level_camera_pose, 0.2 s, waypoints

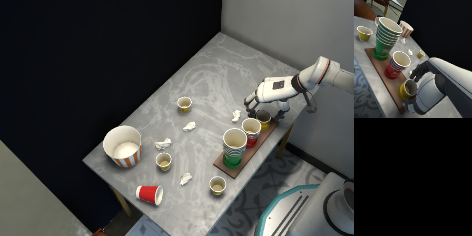R 262 1078 739, -4 100 2, -97 -4 26, 71, tips 21 20 177, 34 112 179, 9 112 178, -14 58 92, -30 56 83. Base. Camera 1152, -6 82 57, 100 7 0
R566769435496600502403496526071t500500500i500500500m500500500r500500500l500500500 B500500500

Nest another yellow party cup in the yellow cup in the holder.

R566768435496600502404496527073t500499500i500501499m500501500r500499502l500500502
